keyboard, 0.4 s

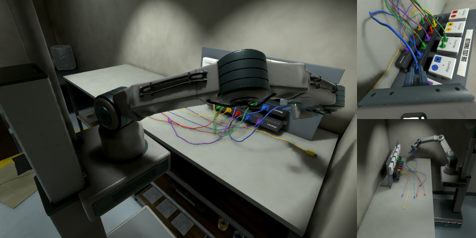R 450 334 682, 2 55 84, -14 -83 54, 11. Base. Camera 551, 1 51 86, 100 -2 0

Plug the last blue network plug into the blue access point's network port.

> a27 r10 w89 i21 q7 j6 x11
